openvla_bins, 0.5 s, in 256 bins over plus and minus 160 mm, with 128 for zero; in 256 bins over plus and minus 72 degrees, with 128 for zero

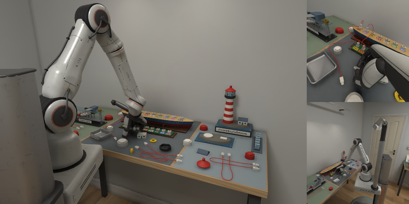R -156 194 1223, -34 89 29, 25 -22 94, 0, tips 24 51 154, 26 81 156, 9 62 97, -14 58 86, -31 58 77. Base. Camera 534, -2 -96 -29

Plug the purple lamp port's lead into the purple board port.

128 123 126 128 128 128 0 128 128 128 128 128 128 128 128 128 128 128 128 128 128 128 128 128 128
